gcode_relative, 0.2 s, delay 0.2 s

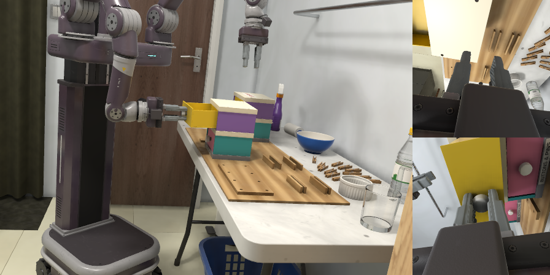R 407 9 880, 55 83 2, 1 2 -100, 21. L 509 218 1065, 14 -10 -98, 61 79 1, 30. Base. Camera 1343 -950 1124, -63 74 -23, 74 67 11

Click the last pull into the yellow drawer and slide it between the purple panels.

T1 G91 G1 X0.9 Y1.8 Z-0.2 A0.2 B0.1 C-0.1 S0.7
T2 G91 G1 X0.1 Y0.3 Z-0.1
